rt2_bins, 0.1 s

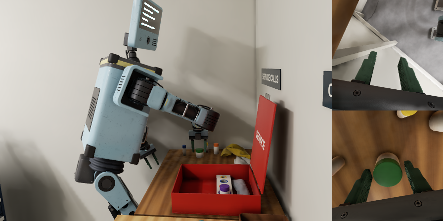R 444 33 801, 1 1 -100, 85 -52 1, 58. L 202 182 707, 36 -21 -91, -91 13 -39, 39. Base. Camera -239 -1288 1285, 34 93 -16, 93 -36 -6

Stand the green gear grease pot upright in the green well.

0 128 128 128 129 128 128 127 128 128 128 128 128 128 164 128 128 128
